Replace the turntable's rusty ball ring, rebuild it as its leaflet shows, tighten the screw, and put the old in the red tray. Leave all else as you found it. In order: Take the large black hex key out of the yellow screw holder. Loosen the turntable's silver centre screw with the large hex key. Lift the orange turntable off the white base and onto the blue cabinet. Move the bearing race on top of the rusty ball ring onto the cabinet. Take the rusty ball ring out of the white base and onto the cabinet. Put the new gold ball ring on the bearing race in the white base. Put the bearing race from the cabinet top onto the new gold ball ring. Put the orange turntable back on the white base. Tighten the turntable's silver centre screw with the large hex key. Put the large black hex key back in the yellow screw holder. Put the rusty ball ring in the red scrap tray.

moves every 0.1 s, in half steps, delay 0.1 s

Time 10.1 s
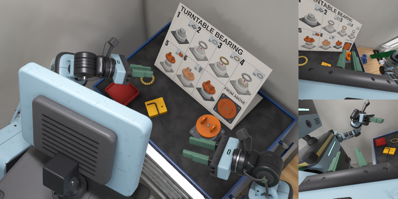C563 R509743338408517536540542581041e564795269 L486765406589544510532454417014e381792412

R451530621424536520500 L503624490442466520500
R461552621439544507500 L499622486444462520500
R473572616454548493500 L498620480446460520500
R484588607474548478500 L500618474446456522500
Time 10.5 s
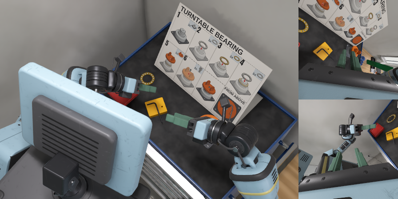C563 R500753367420531551551580531041e568783283 L486795403578562510560431459014e382808403

R493598596493544461500e495488542 L505612466450450524500
R500598576510536453500e491500533 L509598463460444527500
R506586557522524452500 L515578463476442530500
R507564535523514458500 L516554469492448529500e575496492
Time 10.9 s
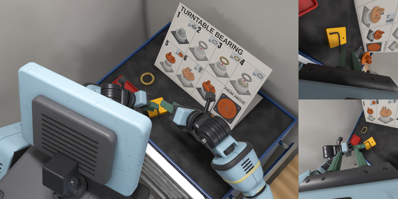C563 R499771383445549568576564515041e567781289 L487815397562577515578437502014e388815396

R504542520521508467500 L514530477502458524500e563474511
R501524510514504479500 L507512488505470516500e545470515
R500514504507502488500 L502504494503484508500e525478512
R500504502504500494500 L500500498502494504500
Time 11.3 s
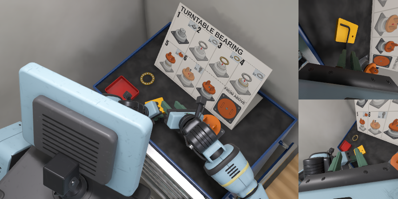C563 R500780387460550576588544518041e566784290 L489821393543585531583450525014e403812397

hold
R500500500
hold
hold
L502514498e493492510
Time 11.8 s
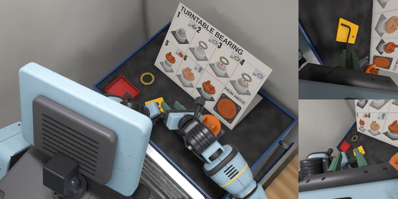C563 R500780387460550577588543518041e566785290 L489821392542585531583450526014e403811397

L504528496e489484515
L508534499e489482517
L510530501e493482515
L508526503e495492508
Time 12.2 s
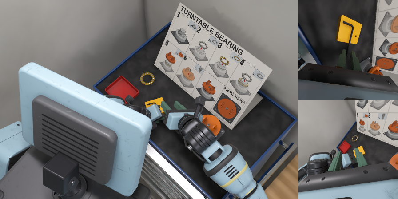C563 R500780387460550577588543518041e566784290 L491826392542585531583450526014e401809400

L508518505
hold
L502504500
hold
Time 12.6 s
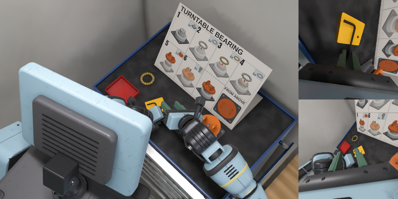C563 R500780387460550577588543518041e566785290 L492830393542585531583450525014e401808401

L500500500
L500498500500500500485
hold
hold
L500500500
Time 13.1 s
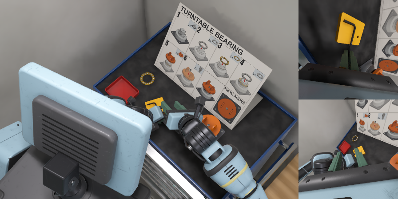C563 R500780387460550577588543518041e566785290 L492830393542585531583450525004e401808401

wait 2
L500480500e505478514
L500458500502502500500e510458527
L500442504504516502500e508448531
L498442506508530507500
